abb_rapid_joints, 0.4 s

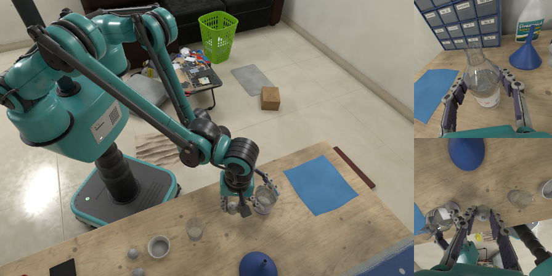R joints 1 55 123 0 89 -110, 700 -195 960, 1 0 -100, -95 -32 -1, 31. L joints -18 71 154 21 24 157, 793 -103 908, 82 -42 -39, -45 -89 0, 66. Torso joints 244. Camera 746 -530 1679, -23 59 -77, 93 36 0
T_ROB_R: MoveAbsJ [1.4,54.8,122.6,0.0,89.3,-110.1], vmax, fine, tool0;
T_ROB_R: g_MoveTo 31.5;
T_ROB_L: MoveAbsJ [-17.6,71.4,154.4,21.0,24.2,157.1], vmax, fine, tool0;
T_ROB_L: g_MoveTo 65.8;
Set_torso [244.1];

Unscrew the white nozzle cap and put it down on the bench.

T_ROB_R: MoveAbsJ [2.1,63.9,132.9,-0.1,89.4,-97.3], vmax, fine, tool0;
T_ROB_R: g_MoveTo 21.7;
T_ROB_L: MoveAbsJ [-17.6,71.4,154.4,20.9,24.2,157.2], vmax, fine, tool0;
T_ROB_L: g_MoveTo 60.6;
